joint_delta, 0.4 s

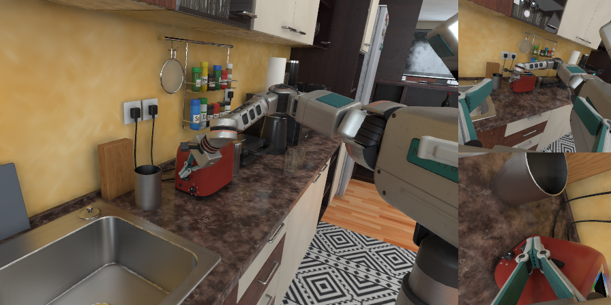R joints 111 64 -119 108 -157 102 -15, 596 -548 101, 37 -53 -76, 38 -66 65, 0. L joints 46 37 8 143 -95 84 -13, 322 125 434, 16 -98 -7, -99 -16 5, 144. Torso joints 316. Camera 711 387 518, -27 -91 -33, -96 26 7

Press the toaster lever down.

R527489505502511530479521 L499500501500500500500500
